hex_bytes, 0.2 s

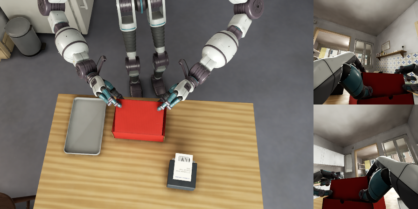R -161 1158 539, 78 37 -50, -10 -71 -69, 26, tips 23 27 154, 22 92 155, 9 54 90. L 24 1156 523, -79 42 -44, -1 71 70, 30, tips 22 -23 153, 22 -93 155, 9 -54 93. Camera 1295, 1 91 41, 100 -1 0

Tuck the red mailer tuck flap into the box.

801800801800800800CA58008008008008008008008008008008007FF800800800C237F77EF800800800800800800800
